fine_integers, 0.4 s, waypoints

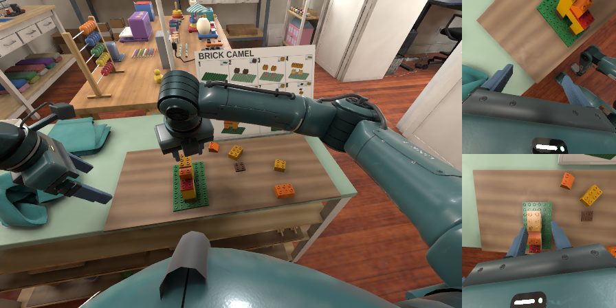R 464 36 854, 34 8 -94, 24 -97 0, 47. L 395 232 870, 20 -28 -94, -82 -57 0, 100. Base. Camera 108 -13 1206, 68 -12 -72, -17 -99 0
46390,3563,85353,-30332,-3707,-5425,4691,39473,23240,87031,26141,-13627,4612,9980,0,0,0

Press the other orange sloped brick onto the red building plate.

53014,-190,85856,-27340,-11306,-5155,4691,39462,23274,87012,26142,-13607,4621,9980,7,4,2
